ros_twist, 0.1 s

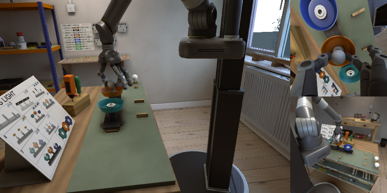R 515 164 184, 0 0 -100, -99 17 0, 37, tips 0 -33 176, 30 95 176, 0 28 178, -30 95 176. Base. Camera 124 1091 476, 21 -91 -35, -98 -21 -3

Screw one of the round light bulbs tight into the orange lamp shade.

twist: {linear: {x: 0.000, y: -0.005, z: 0.000}, angular: {x: -0.02, y: -0.07, z: -0.18}}
gripper: {position: 0.022}
thumb: {thumb_x: 0.000, thumb_y: 0.000, thumb_z: 0.000}
index: {index_x: 0.000, index_y: 0.000, index_z: 0.000}
middle: {middle_x: 0.000, middle_y: 0.000, middle_z: 0.000}
ring: {ring_x: 0.000, ring_y: 0.000, ring_z: 0.000}
cmd_vel: {linear: {x: 0.000, y: 0.000}, angular: {z: 0.00}}
